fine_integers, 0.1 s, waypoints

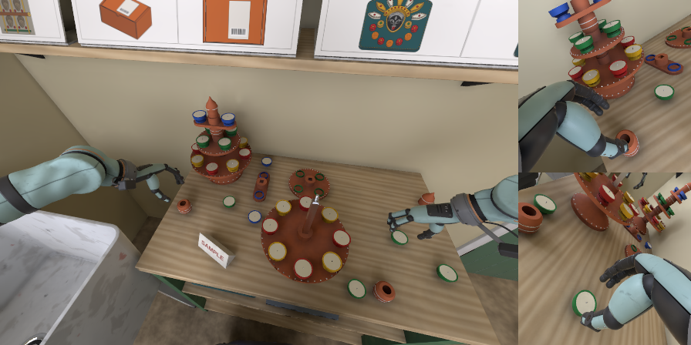R 438 -346 816, 0 0 -100, 34 94 0, 49, tips 13 9 104, 18 70 105, 3 71 105. L 509 261 859, -9 -37 -93, -98 21 1, 49, tips 13 -9 104, 18 -71 106, 3 -71 105. Base. Camera 192 5 1289, 67 5 -74, 6 -100 -1
43751,-34589,81639,-5446,-30928,27,4926,1274,851,10423,1773,7021,10545,332,7053,10501,50871,26072,85886,17665,-21923,3417,4947,1264,-858,10436,1789,-7063,10554,310,-7066,10514,0,0,0

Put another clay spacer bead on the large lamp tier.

43754,-34598,81638,-5381,-30953,-19,4929,1278,845,10423,1770,7040,10545,339,7063,10507,50753,25636,82292,16883,-21759,3942,4977,1279,-820,10433,1787,-7041,10555,313,-7041,10517,56,47,11
